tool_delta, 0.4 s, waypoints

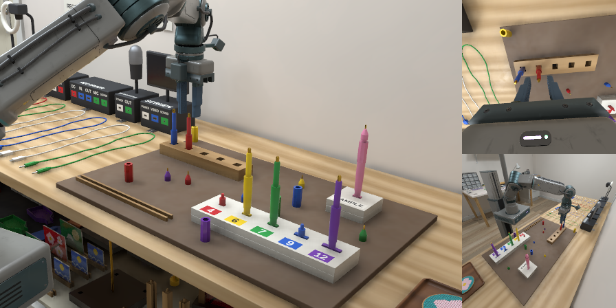R -86 348 1230, 0 100 0, 76 0 -64, 34. Camera 1281, 1 35 94, 100 -3 0

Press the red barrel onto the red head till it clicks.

R501500545500500500500
